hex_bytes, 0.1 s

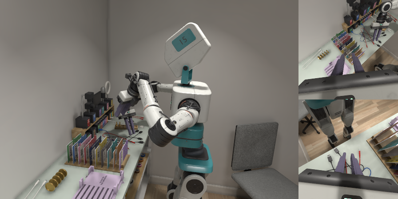R -91 679 1384, 32 88 -36, -75 1 -66, 20. L -134 398 1035, -42 82 39, 68 0 73, 30. Base. Camera 767, 2 29 96, 100 -5 0

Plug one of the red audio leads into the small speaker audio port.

7F07D285D86085474DD85800800800800800800C3D800800800
